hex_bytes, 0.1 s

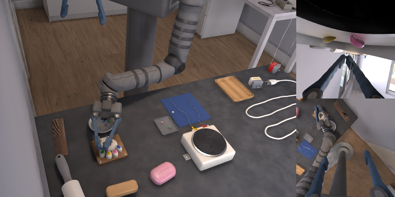R -181 425 869, 0 100 0, -98 0 20, 124. L -84 721 557, -1 25 -97, 100 0 -1, 3. Camera 773, 6 67 74, 100 -9 0

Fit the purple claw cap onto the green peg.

80080080080080080000081780180C800800800FFF
